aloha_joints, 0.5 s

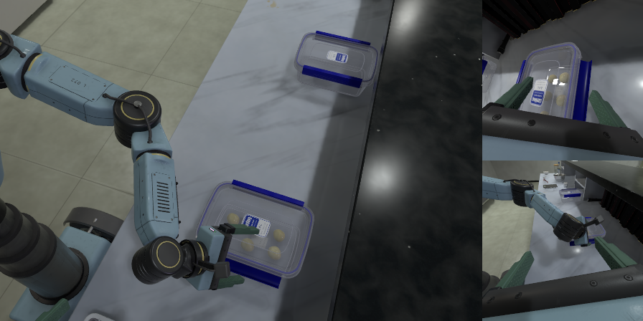R joints 44 28 -8 104 -83 90 -45, 464 -141 291, 13 91 -39, 98 -6 20, 110. L joints 77 5 -88 67 -153 96 47, 626 91 110, 61 49 -62, -2 -77 -63, 101. Torso joints 238. Camera 692 -174 879, -16 53 -83, 95 32 2
[1.349, 0.090, -1.538, 1.178, -2.667, 1.680, 0.815, 0.92, 0.774, 0.496, -0.143, 1.820, -1.457, 1.576, -0.789, 1.00, 0.238]

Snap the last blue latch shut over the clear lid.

[1.364, 0.017, -1.678, 1.085, -2.646, 1.650, 0.850, 0.92, 0.774, 0.496, -0.142, 1.820, -1.457, 1.576, -0.790, 1.00, 0.238]
